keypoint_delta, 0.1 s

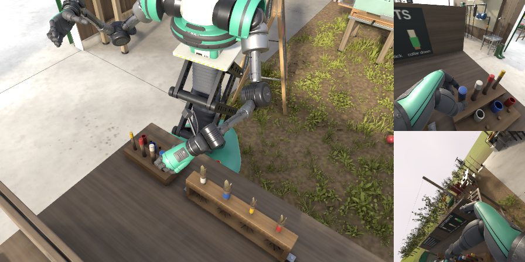R -426 529 973, 66 -4 -75, -74 10 -66, 96, tips 15 -12 123, 21 106 124, 4 106 125, -13 107 122, -28 104 102. L -113 844 662, -41 79 45, 73 -1 69, 15, tips 15 -27 124, 15 -70 125, 6 -44 74, -10 -40 66, -21 -39 60. Base. Camera 953, 0 73 69, 100 0 0

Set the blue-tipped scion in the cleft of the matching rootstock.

R500500500 L500502500495501496503501504t500496500i500503500m500500500r500500501l500500500 B500500500
